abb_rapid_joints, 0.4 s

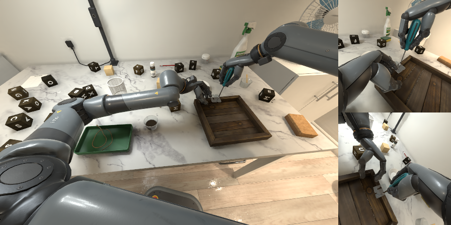R joints 90 74 -76 104 109 -55 -5, 610 -143 138, -1 -1 -100, 60 80 -1, 1, tips 25 36 123, 25 62 126, 6 45 119, -14 43 56. L joints 52 49 -57 116 51 -40 83, 561 -74 66, -14 -71 -69, -98 22 -3, 34, tips 17 -22 124, 26 -72 125, 6 -72 124, -15 -72 121. Torso joints 438. Base. Head 13 50. Camera 123 17 439, 63 14 -76, 22 -98 0
T_ROB_R: MoveAbsJ [90.2,74.1,-76.4,103.8,108.6,-54.6,-5.3], vmax, fine, tool0;
T_ROB_R: g_MoveTo 1.3;
T_ROB_R: Set_thumb [24.6,36.0,122.6];
T_ROB_R: Set_index [24.8,62.2,126.2];
T_ROB_R: Set_middle [5.6,45.5,119.4];
T_ROB_R: Set_ring [-13.6,43.2,56.2];
T_ROB_L: MoveAbsJ [52.4,49.4,-57.1,116.1,50.6,-40.3,82.9], vmax, fine, tool0;
T_ROB_L: g_MoveTo 34.1;
T_ROB_L: Set_thumb [16.7,-21.6,123.5];
T_ROB_L: Set_index [25.8,-72.2,124.5];
T_ROB_L: Set_middle [5.6,-72.1,124.5];
T_ROB_L: Set_ring [-14.8,-72.1,121.1];
Set_torso [438.3];
Set_base [0.0,0.0,0.0];
Set_head [12.6,49.6];

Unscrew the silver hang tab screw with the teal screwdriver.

T_ROB_R: MoveAbsJ [94.6,75.9,-84.1,113.9,83.9,-54.1,39.2], vmax, fine, tool0;
T_ROB_R: g_MoveTo 0.6;
T_ROB_R: Set_thumb [22.6,49.9,117.6];
T_ROB_R: Set_index [22.9,45.4,120.2];
T_ROB_R: Set_middle [5.6,47.1,120.3];
T_ROB_R: Set_ring [-13.5,43.2,56.2];
T_ROB_L: MoveAbsJ [52.1,49.0,-57.7,115.2,51.4,-40.3,82.8], vmax, fine, tool0;
T_ROB_L: g_MoveTo 34.5;
T_ROB_L: Set_thumb [17.0,-20.9,123.7];
T_ROB_L: Set_index [26.0,-72.1,124.5];
T_ROB_L: Set_ring [-14.9,-75.5,122.1];
Set_base [0.0,0.2,0.0];
